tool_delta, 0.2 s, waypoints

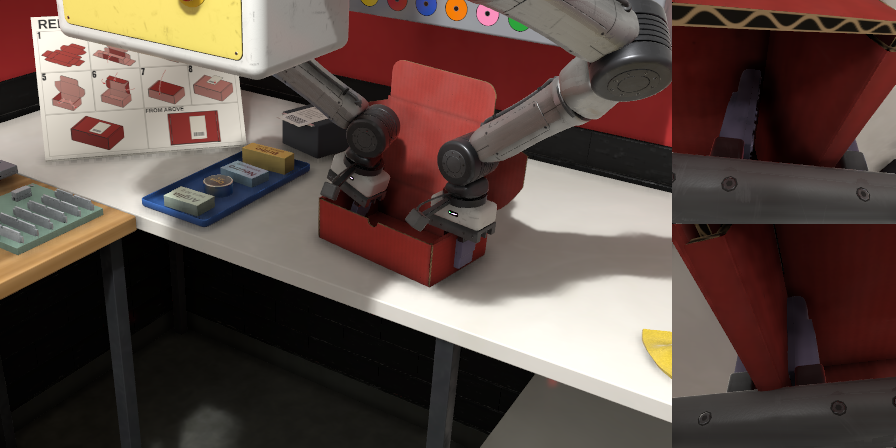R 218 675 1242, 0 100 1, -74 0 68, 9. L 39 673 1398, -22 96 20, -70 -29 65, 32. Camera 701, 1 45 89, 100 -3 0

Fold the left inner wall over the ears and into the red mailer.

R503501501499501499525 L500500496519501500504
